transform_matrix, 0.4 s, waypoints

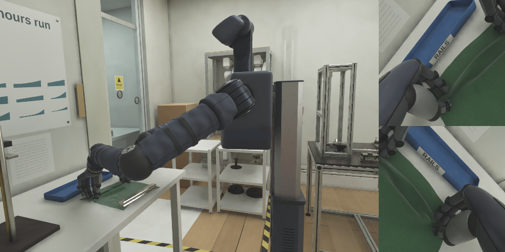R 592 -14 15, 2 0 -100, 100 5 2, 6, tips 15 32 124, 21 55 125, 4 52 125, -12 51 121, -28 57 109. L 637 154 15, 2 -1 -100, -87 49 -2, 11, tips 15 -30 124, 21 -56 126, 4 -56 125, -13 -52 122, -28 -56 109. Base. Camera 1 976 421, 26 -95 -14, -97 -26 -4
right matrix: -0.052 0.998 0.021 0.592 0.999 0.052 0.000 -0.014 -0.001 0.021 -1.000 0.015; gripper: 0.006; thumb: 0.015 0.032 0.124; index: 0.021 0.055 0.125; middle: 0.004 0.052 0.125; ring: -0.012 0.051 0.121; little: -0.028 0.057 0.109
left matrix: -0.488 -0.873 0.017 0.637 -0.873 0.488 -0.008 0.154 -0.001 -0.018 -1.000 0.015; gripper: 0.011; thumb: 0.015 -0.030 0.124; index: 0.021 -0.056 0.126; middle: 0.004 -0.056 0.125; ring: -0.013 -0.052 0.122; little: -0.028 -0.056 0.109
base: 0.000 0.000 0.000

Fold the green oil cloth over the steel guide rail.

right matrix: -0.051 0.998 0.020 0.588 0.999 0.051 -0.001 -0.015 -0.002 0.020 -1.000 0.013; gripper: 0.000; thumb: 0.015 0.040 0.124; index: 0.021 0.047 0.124; middle: 0.004 0.047 0.125; ring: -0.013 0.048 0.122; little: -0.027 0.050 0.109
left matrix: -0.488 -0.873 0.015 0.633 -0.873 0.488 -0.007 0.157 -0.001 -0.016 -1.000 0.013; gripper: 0.000; thumb: 0.015 -0.038 0.125; index: 0.021 -0.047 0.125; middle: 0.004 -0.048 0.125; ring: -0.013 -0.047 0.122; little: -0.028 -0.049 0.109
